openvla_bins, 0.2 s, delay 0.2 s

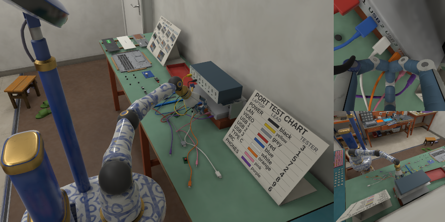R 197 -5 1496, 62 52 59, 59 18 -79, 0, tips 0 -8 134, 5 3 132, -7 6 135. Base. Camera 1722, -3 -82 -57

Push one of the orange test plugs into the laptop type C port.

128 128 128 128 128 128 22 128 125 128 130 129 129 126 129 129 128 128 128
